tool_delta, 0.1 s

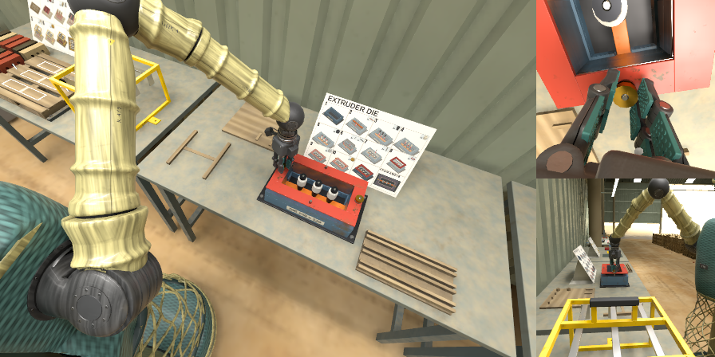R 91 730 576, 0 100 0, -80 0 -60, 25. Base. Camera 863, 4 82 57, 100 -5 0

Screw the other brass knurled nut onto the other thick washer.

R499502502500500553475 B500500500
